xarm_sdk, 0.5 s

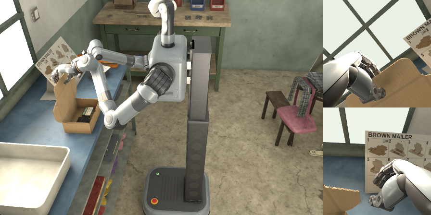R 641 -227 1029, 20 45 -87, 90 -43 -2, 28, tips 17 24 124, 26 69 125, 6 69 124, -15 70 121. L 641 -22 1117, 45 -1 -89, -89 0 -45, 29, tips 16 -24 124, 26 -69 124, 6 -70 124, -15 -70 121. Base. Camera -42 1313 1981, 8 -79 -61, -100 -8 -2
right.set_servo_cartesian([641.3, -227.2, 1029.3, -178.9, -29.4, 63.9])
right.set_gripper_position(251)
right.move_thumb(16.7, 24.1, 123.5)
right.move_index(25.5, 69.0, 124.6)
right.move_middle(5.6, 69.0, 124.1)
right.move_ring(-14.6, 69.9, 120.9)
left.set_servo_cartesian([640.7, -22.0, 1117.0, -153.0, -0.7, -90.5])
left.set_gripper_position(256)
left.move_thumb(16.3, -24.0, 123.9)
left.move_index(25.6, -69.3, 124.5)
left.move_middle(5.6, -69.6, 124.1)
left.move_ring(-14.6, -69.7, 121.1)
base.move(0.0, 0.0, 0.0)

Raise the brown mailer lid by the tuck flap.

right.set_servo_cartesian([641.3, -226.9, 1029.4, -178.9, -29.4, 63.9])
right.set_gripper_position(253)
right.move_thumb(16.8, 23.7, 123.4)
right.move_index(25.4, 69.0, 124.6)
right.move_middle(5.6, 69.2, 124.6)
right.move_ring(-15.1, 70.1, 121.0)
left.set_servo_cartesian([641.0, -21.8, 1116.7, -153.0, -0.7, -90.5])
left.set_gripper_position(136)
left.move_thumb(17.0, -31.7, 123.2)
left.move_index(25.3, -62.1, 124.5)
left.move_middle(5.6, -62.3, 124.2)
left.move_ring(-14.2, -60.5, 121.1)
